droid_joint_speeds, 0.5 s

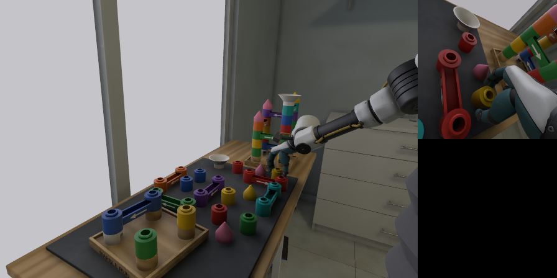R joints -16 51 55 31 -24 50, 236 -729 43, 0 -1 -100, 58 -81 1, 57, tips 15 11 124, 24 83 125, 7 83 125, -10 40 66, -22 39 60. Torso joints 457. Base. Camera 291 176 410, 23 -94 -27, -97 -24 2

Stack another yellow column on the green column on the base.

[0.00, 0.00, 0.00, 0.00, 0.00, 0.00, 0.81, 0.002, 0.055, -0.008, -0.002, -0.037, -0.004, -0.002, -0.035, -0.005, 0.000, 0.000, -0.005, 0.002, 0.000, -0.006, 0.000, 0.000, 0.000, 0.000]
